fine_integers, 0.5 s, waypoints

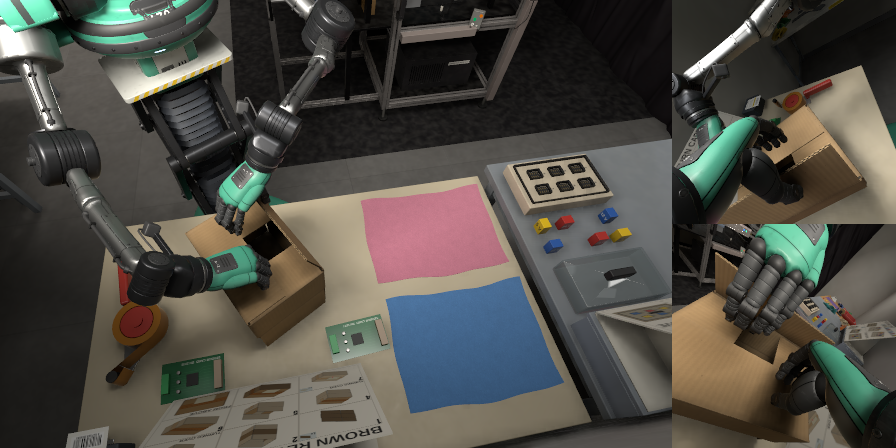R 566 -128 1011, 1 12 -99, 9 99 12, 18, tips 13 25 126, 21 59 125, 4 58 125, -12 59 122, -28 61 109. L 456 -62 1053, -1 1 -100, -2 100 1, 67, tips 14 -3 124, 21 -84 125, 4 -84 125, -12 -86 121, -28 -87 110. Base. Camera 906 -169 1711, -41 31 -86, 60 80 0
56640,-12808,101095,1383,31290,1943,1845,1337,2493,12626,2136,5851,12548,400,5825,12486,-1248,5894,12172,-2763,6111,10931,45551,-6156,105310,312,-31362,-190,6664,1432,-274,12419,2099,-8445,12531,437,-8431,12504,-1223,-8583,12140,-2763,-8708,10955,0,0,0

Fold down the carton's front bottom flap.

56749,-12728,99934,1387,31296,2185,603,1283,3802,12356,2132,5838,12546,402,5801,12468,-1246,5818,12172,-2747,6056,10929,45746,-7624,102786,280,-31332,-83,4722,1558,-1861,12407,2096,-8442,12531,435,-8439,12502,-1227,-8564,12140,-2772,-8701,10958,-12,0,2
